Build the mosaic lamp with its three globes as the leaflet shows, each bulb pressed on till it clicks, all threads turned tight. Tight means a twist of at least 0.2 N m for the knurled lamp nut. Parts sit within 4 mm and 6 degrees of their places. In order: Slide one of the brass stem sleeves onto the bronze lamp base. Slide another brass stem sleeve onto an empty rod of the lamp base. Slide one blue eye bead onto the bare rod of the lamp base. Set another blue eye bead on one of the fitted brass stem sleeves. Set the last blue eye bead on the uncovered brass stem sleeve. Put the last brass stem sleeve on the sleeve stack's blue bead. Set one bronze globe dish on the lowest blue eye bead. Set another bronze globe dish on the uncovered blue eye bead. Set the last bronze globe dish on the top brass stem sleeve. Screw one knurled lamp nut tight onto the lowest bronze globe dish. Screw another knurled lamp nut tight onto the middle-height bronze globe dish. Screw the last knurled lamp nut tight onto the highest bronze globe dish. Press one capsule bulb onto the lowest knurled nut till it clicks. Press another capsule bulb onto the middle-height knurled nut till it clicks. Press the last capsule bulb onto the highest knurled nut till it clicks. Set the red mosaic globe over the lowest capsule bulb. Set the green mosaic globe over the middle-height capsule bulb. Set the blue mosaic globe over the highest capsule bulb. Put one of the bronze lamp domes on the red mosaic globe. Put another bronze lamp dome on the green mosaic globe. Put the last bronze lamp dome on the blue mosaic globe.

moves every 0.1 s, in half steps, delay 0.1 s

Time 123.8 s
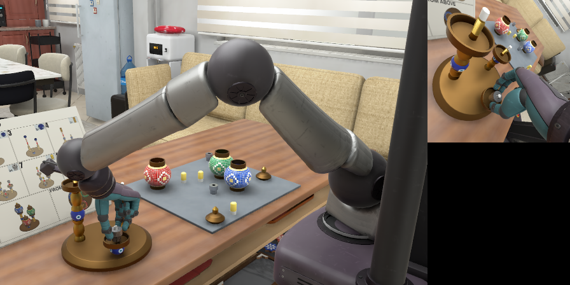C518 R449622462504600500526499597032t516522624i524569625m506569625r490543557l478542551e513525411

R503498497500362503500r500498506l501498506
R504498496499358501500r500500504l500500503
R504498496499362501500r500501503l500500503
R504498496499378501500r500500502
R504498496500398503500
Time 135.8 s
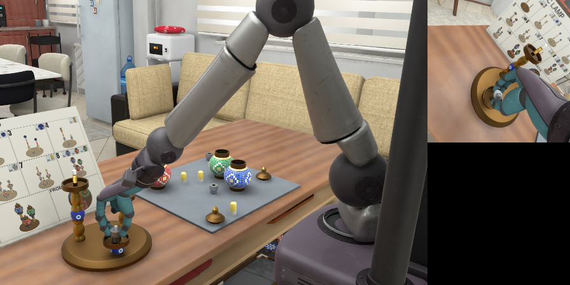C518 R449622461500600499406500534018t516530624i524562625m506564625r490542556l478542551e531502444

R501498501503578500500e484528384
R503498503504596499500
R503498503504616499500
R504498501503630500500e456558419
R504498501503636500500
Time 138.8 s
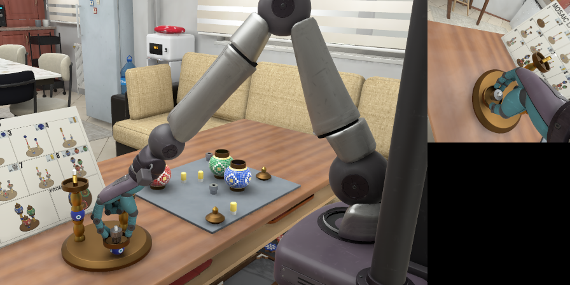C518 R450622461501600501400501500034t515522625i524571625m507571625r490540566l479539560e534503463

R500494503497436503500e539574676
R500492503497434503500
R500494500497420500500
R500494500497400500500
R499494504497384503500e501682643
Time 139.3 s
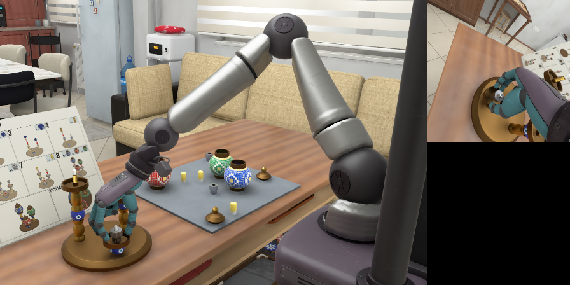C518 R449622461501600501413502451034t515522625i524571625m507571625r490540566l479539560e540518498

R500494506497372503500
R503496503497364500500
R503498500497360500500
R504500499499370499500t500506500i500496500m500496500
R503502497499388499500
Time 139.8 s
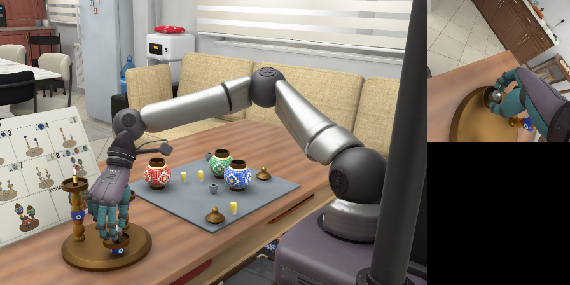C518 R449621462499600501486501401034t515522625i524571625m507571625r490540566l479539560e534550517

R503502497500420497500t500506500i500496500m500496500
R503502497500454497500t499505500i500495500m500496500
Rt499500499m500496500
Rt499500499i500495500m500496500
Ri500495500m500495500
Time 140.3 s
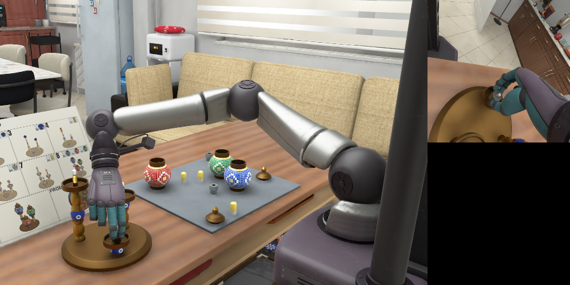C518 R449622462500600500530500404022t515527625i524564625m506565625r490540566l479539560e521558511

Ri500495500m500501500
Rt500504499i499499499m500499499
Rt501512497i499497498m500496498r500500498l500500498
Rt501517495i498494497m499493497r500500497
Rt501513497i499494498m499495498l501500497
Rr500500497
Rt500512497m500495498r500500497l501501497
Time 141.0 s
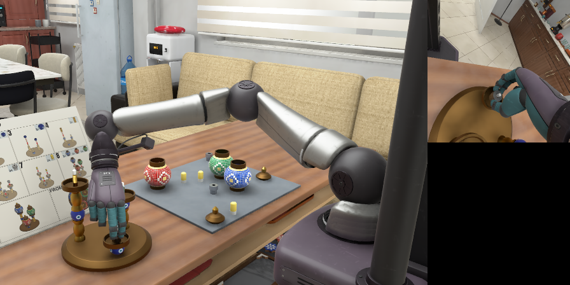C518 R449622462500600500530500405019t516528624i523562625m506563624r490540563l479539558e521558511

hold
Rt500511497r500501497l500500498
Rr500501497l500500498
R501500499500502500500e500508503
R501500499500524500500t500513496m500494498r500501498l500501498e517502514
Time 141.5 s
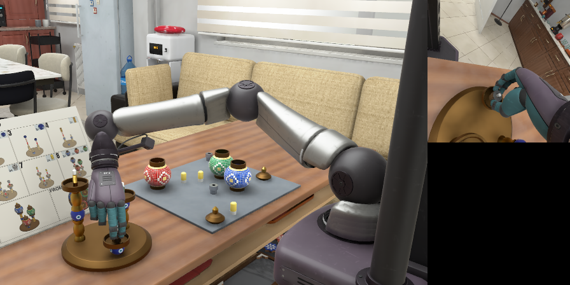C518 R449622462500600500530500405019t516528624i524562625m506563624r490541558l479540554e521558511

R501500499500550500500t500515496i499493498r500501498l500501498
R503498500500586500500t500517495i499492498m500493498
R501498499500612500500r500501499l500501499
R500498500500630503500t501511497i499496499m500495498r500501499l500501499
R500500500500636503500e585382490
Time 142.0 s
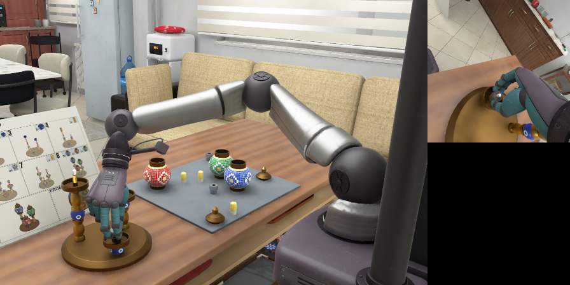C518 R449622461501600501490501401018t514529624i524561625m507563625r490542556l478541551e530553516

R501500501499634501500
R503500500499630501500t502514497i499495499m499494498
R503500500497612503500t502516496i499494498m499493498
R503500500499594504500t503517495i499493498m499492497
R501500501500578503500
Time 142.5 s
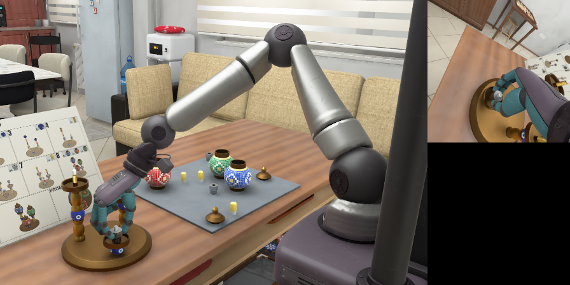C518 R449622461501600500411501454018t514529624i524561625m506563625r490543556l478542551e541523503

R503500503501572501500
R503500503501566501500
R503498503501560501500
R503498503500556500500
R501500501500552500500
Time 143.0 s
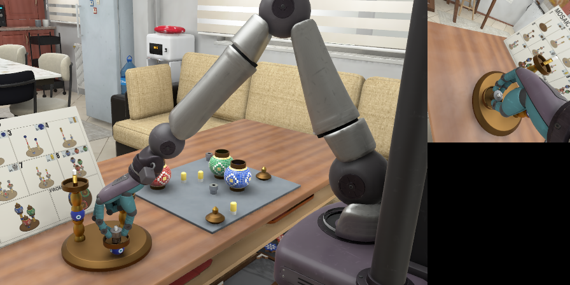C518 R449622461500600500400500498018t515530624i524561625m506563624r490543556l478542551e535504469

R501500501501552499500e476494358
R503500500503554500500
R503500500503562500500e482512357
R503498500503568500500
R501498501503574500500
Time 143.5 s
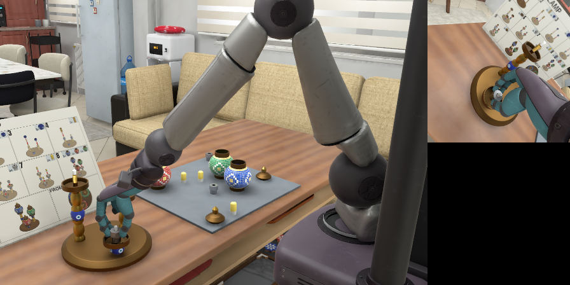C518 R449622461500600499408500540018t515530623i524562625m506564625r490543556l478542551e531502440

R503498503504588499500
R503498503504608499500e474546397
R501498501501624499500t501513496m500492497
R503498500503634500500t500512497i498494498m500494498
R503500500501638499500t500514496i498493498m500493498
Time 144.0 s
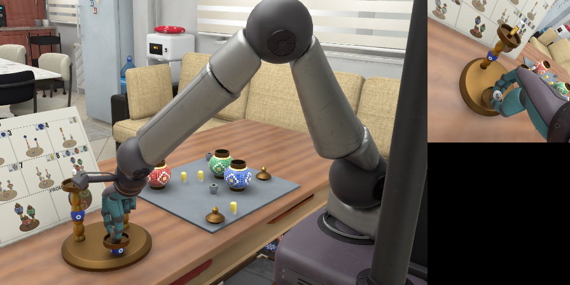C518 R449622462500600499458500591018t516529624i524561625m506563624r490543556l478542551e526509418

R504500499501638499500t500517495
R504500499499626499500m500493497
R506500497499606499500t501518495i499493498m500492497
R506500497499574499500t501509498i499496499m500496499
Rt500499500i500501500m499500500
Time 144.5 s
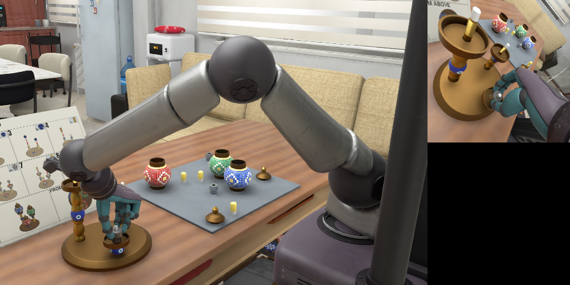C518 R449622462499600500544500590018t515529624i524561625m507563625r490543556l478542551e513524412

R504500499499502499500t500497500i500502500m500502500
R504500499499468499500t500495500i500504500m500504500
R501500499500430500500t500494500i500509500m500508500r500499502l500499502
R501498499500398500500t500495500i500509500r500499503l500499503
R501498499500376500500t500499500i500506500r500498508l501498506
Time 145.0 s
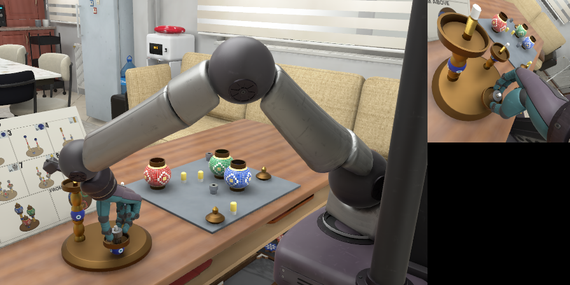C518 R449622462500600500532500595031t515522624i524568625m506569625r490542557l478541552e513524412

R501498499500366500500r500499506l501499503
R503498497500362500500
R503498497500360500500r500500502l500500502
R504498496500372503500r500500502
R504498496500390503500
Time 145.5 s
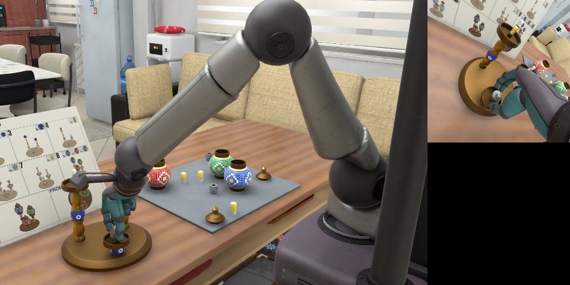C518 R449622462501600500442501582034t515522624i524572625m506571625r490540564l478540557e526510417

R504498496500406503500r500500502l500500502
R501498499499418501500
R503496500499428501500
R501496501499438501500l501499501
R500494500500444503500
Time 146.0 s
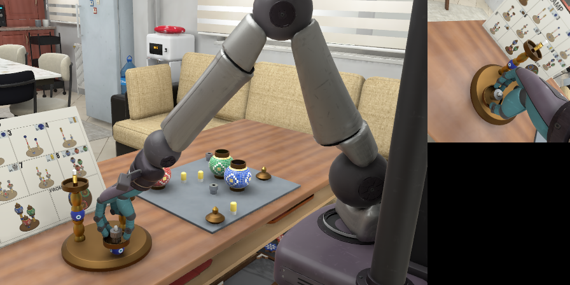C518 R449623461501600500407501536034t515522624i524572625m506571625r490540566l478540559e530503440

R500494500500446503500e522506641
R500494500499446501500
R501496501499444501500e530534665
R501496501499440501500e534552672
R500494500497438503500e537568669
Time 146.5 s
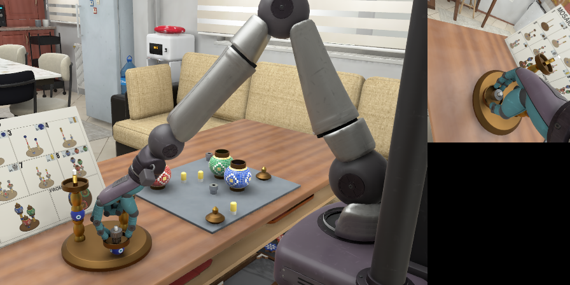C518 R449623461501600501400501493034t515522624i524572625m506571625r490540566l479539560e534504469

R499492501497436503500e535584662
R500494500496424501500e533614668
R500494500497404500500
R500494503499386501500
R500494506497374503500
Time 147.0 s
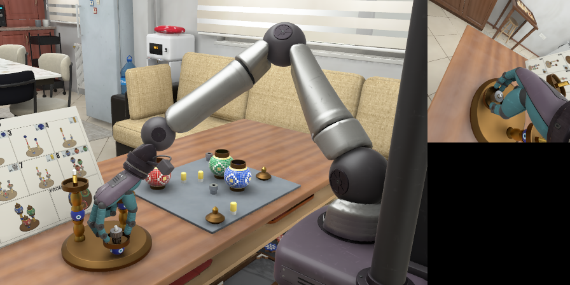C518 R449623461501600501419502441034t515522624i524572625m506571625r490540566l479539560e540523503

R501496504496366501500
R503498503497362500500
R504500499499368499500t500504500i500495500m500495500
R503502497499386499500
R503502497500414497500i500495500m500495500e426546465
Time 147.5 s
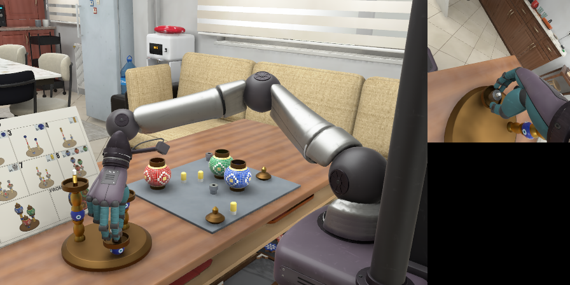C518 R449622462499600500499500400030t515524624i524569625m506569625r490540566l479539560e531553516

R503502497500448497500t500503500i500495500m500495500
Rt499503500i500495500m500495500
Rt499503500i500495500m500495500
Rt500499500i500495500m501500500
Rt500504499i499498499m500498499
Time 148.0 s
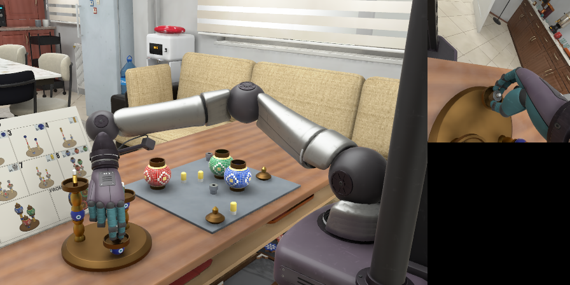C518 R449622461500600500528500404021t515527624i524563626m506563626r490540566l479539560e521559512

Rt501512497i499495498m500495497r500500497l500500498
R503498500500518500500t501519495i498493497m499491496l500500497
R503498500500544500500l501500497
R503498500500580500500i499492498r500500497l501500497
R503498500500608500500m500491497
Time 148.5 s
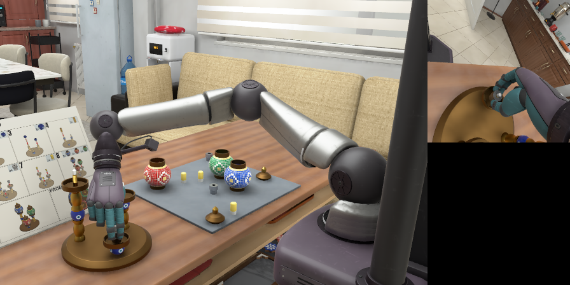C518 R449622462500600500520500402019t515529624i524562625m506563625r490540563l479539557e523558513

R503498500501628501500r500500497l500500498e595416522
R503498500500636503500t502518494i498491497r500500497l500500498
R503498500499636501500t503521494i498490497m499489496l500500498
R503500500499632501500t503523492i498489496m499488495r499500497l500501498
R503500500499616501500t503524492m499487495r499501498l500501498
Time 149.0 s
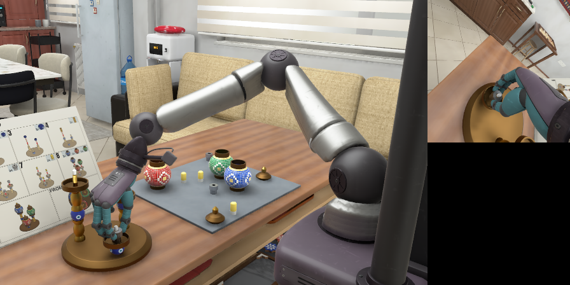C518 R449622461501600501438502421018t515529624i524561625m506563625r491540559l479539554e540539515

R503500500500596503500t504524491
R504500501500578503500r500501499l500501499
R504500501500570503500
R504500501501564501500
R504498501501560501500r500501499l500501499
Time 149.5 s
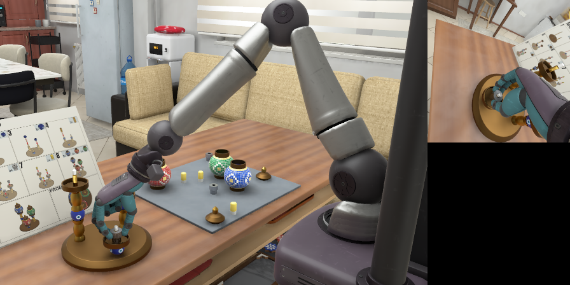C518 R449622461501600499401501483017t515529624i524561625m506563625r490541557l478541552e537510484

R504498501501556501500
R503498500501552501500
R503498500503550500500r500502499
R503498500501552499500e480502362
R503498500501558499500
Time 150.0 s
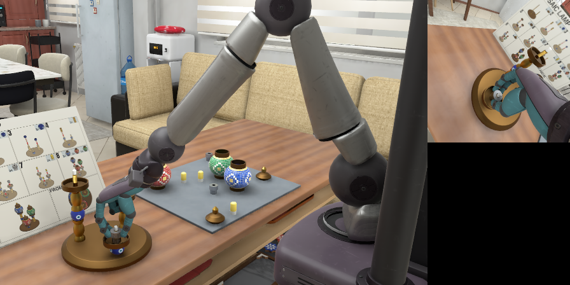C518 R449622461500600499402500522017t515530624i524561625m506563625r490543556l478542551e532502451

R503498500501566499500e485520366
R503498500503572500500e486526373
R503498500503582500500
R503498500504602499500
R503498500504620499500
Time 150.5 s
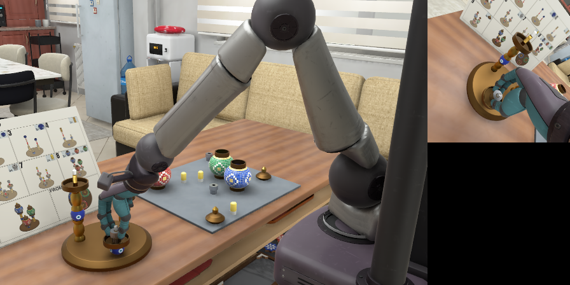C518 R449622461500600499425501567017t516530624i524561625m506562625r490543556l478542551e529505426

R503498500503632500500
R503498500503636500500
R503498500500638500500
R504498499500634500500
R504498499499616499500
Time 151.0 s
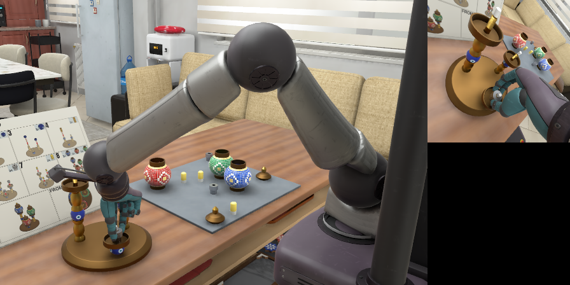C518 R449622462499600500500500600017t516529624i524561625m506562625r490543556l478542551e520519409

R504498499499588499500t502516496i498493498m500492497
R504498499499554499500t501504499i500498499m500498499
R504498499499518499500t502498500i500502500m500501500
R503498497499482499500t503497500i500504500m499503500
R501498499500448500500t502494500i500508500m500507499r500499501l500500501
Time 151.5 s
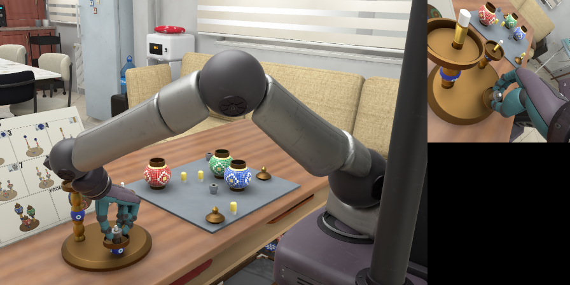C518 R449622462500600500555500583020t514528624i525562625m506564626r490543556l478542551e510529410

R501498499500414500500t500493500i500509500m500508499r500498504l500499504
R503498500500390500500t500496500i499507500m500505500l501497504e565434502
R503498500500374500500t500499500i499503500r500498506l500499504
R501498499500368500500r500499504
R501498496501366501500l500500502
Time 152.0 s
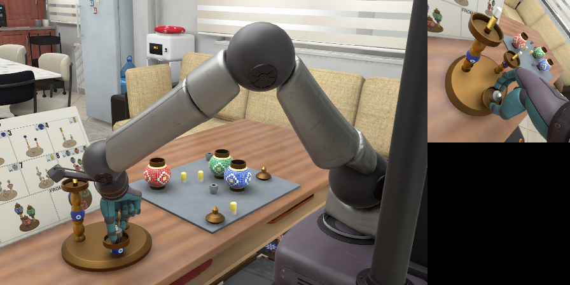C518 R449622462500600500491500600035t515521624i524572625m506572625r490541561l478540555e519519410

R503500494501372501500t500505501i500496501m500495500r500500504l501499504
R504498496500388503500t500504501
R503498497499414501500t499504500i500495500m500495500
R501496499499446501500t499505500i500493500m500495500
Rt500505500i500493500m500495500
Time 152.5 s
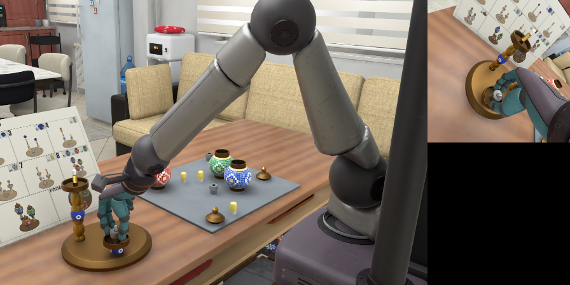C518 R449622461501600500426500567027t515525625i524568626m506567625r490540566l479539559e528507422

Rt500505500i500494500m500494500
Rt500502499i500497499m500498499
Rt501512497i499494498m500494497r500500499l500500499
Rt502521493i498490496m500490495r500500497l500500497
R503498500501512501500t503527490i498486495m500486494l501500497
R503498500501530501500r500500497
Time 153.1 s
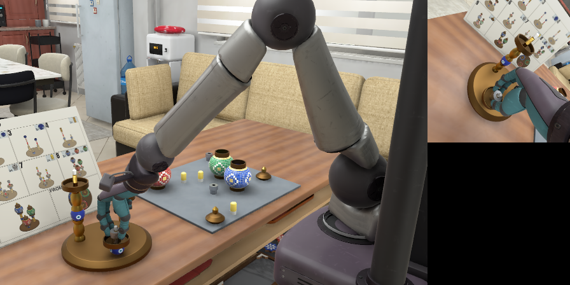C518 R449622461500600500418500558019t515529624i524562626m506564626r490541565l479539559e529505427

R503498500500554500500t502522492i498489496m499488495r500500497l501501498
R503498500500574500500t502518494i498491497m499489496l500500498
R503498500500588500500t504520493i497490497m499488495r499500497l500500498e475540437
R504498501500594500500t507523492i497489496m500487494r499500497l500500498
R504498501500588500500t509526491i497488496m500485494l500501498
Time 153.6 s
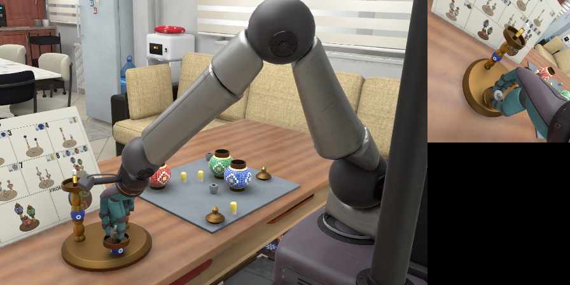C518 R449622461500600500446500584017t510531624i525561625m506564626r490540561l479539555e527510415

R506498500501574499500t511526490i497488495m500485493r500501497l500501498
R506498500501550499500l500501498
R506498500500528500500t514526491m499484493
hold
Rt515526490i496486495m498484493r500501499l500501499
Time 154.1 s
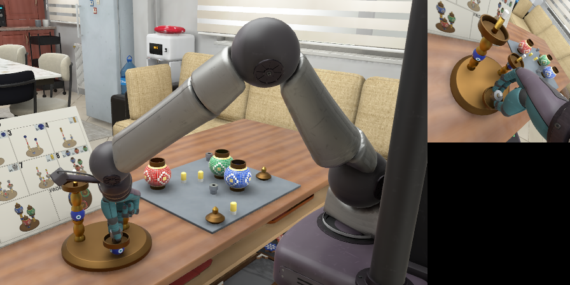C518 R449623461500600500488500599016t508531623i525561625m507564625r490541557l478541552e521517409

hold
Rt516526490r500502499
Rt511517495i498490497m499490496r500501500
Rt503504499i500498499m500498499r500499500
R503498500500500500500t500498500i500501500m501502500
Rt500496500i500503500m501504500
R503494500t501493500i500507500m500506500r500500501l500499501
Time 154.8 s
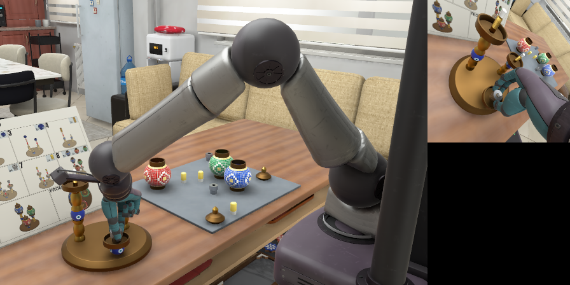C518 R449622461500600500491500600019t508530623i525563625m506565626r490542556l478542551e521517409

R503484500t504491501i500509500m500508500r500498503
R503464500500502500500t504493501i499509500r500499506l501498505
R501432501t504496501i499504500m500503500r500499504l501499504
R503402506t503499500i499501500r500500503l501499506
R507384518500500500500m499499500r500500504
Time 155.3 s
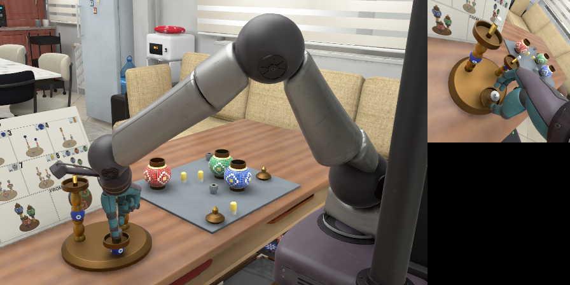C518 R449618461500600500491500600038t513521625i524573625m507574626r490540561l478540555e523515410

R516386541500498500500r500501504l500500504
R527416576500496500500l500500502
R534454605500494500500r500500502
R539488624500492500500
R541506631500492500500
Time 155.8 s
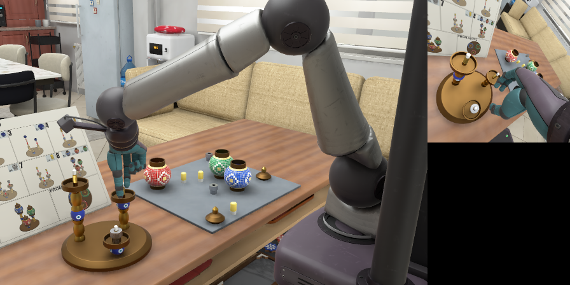C518 R452598472500600500489500599037t514521624i524573625m506573626r490541565l479539559e532506418

R543518631500490500500
R543520631500490500500
R543522631500490500500
R542522632501490501500
R543520634501490501500
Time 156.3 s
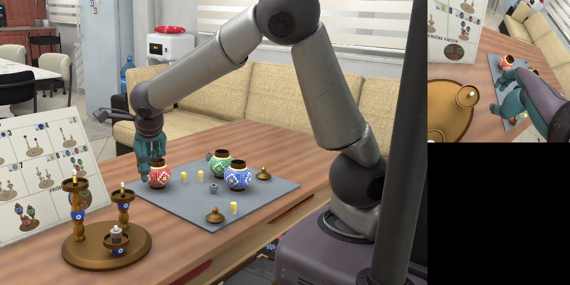C518 R459601496500600500483501599037t514521624i524573625m506573626r490540566l479539559e530504430

R545522632501488501500
R545520632501488501500
R542522632501488501500
R542520632501488501500
R542522632500488500500
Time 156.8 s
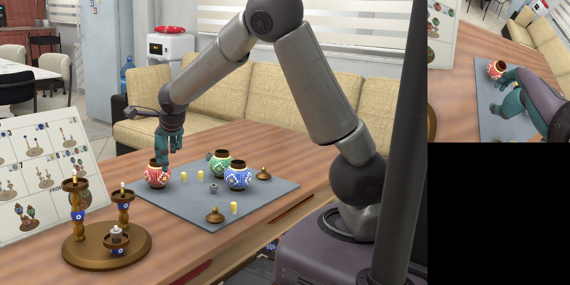C518 R468606526500600500474500597037t514521624i524573625m506573626r490540566l479539559e527504446

R543520634500488500500
R543520634501488501500
R543520634501488501500
R543520631501488501500
R543522631500488503500
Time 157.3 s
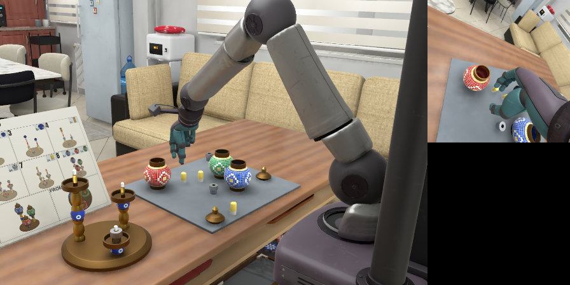C518 R476611554501600500466500594037t514521624i524573625m506573626r490540566l479539559e528508469

R543522631500488503500
R543522634501488501500
R543520634501490501500
R542520632501490501500
R543520631501492501500
